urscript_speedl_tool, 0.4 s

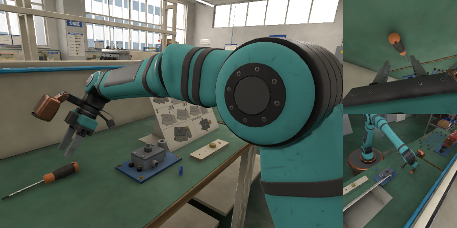R -315 302 590, -43 83 -37, 66 1 -75, 54. Camera 390, 1 28 96, 100 -4 0

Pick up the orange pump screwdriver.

speedl(in_tool([0.020, -0.001, 0.053, -0.14, -0.04, -0.20]), a=5)
rq_move(129)
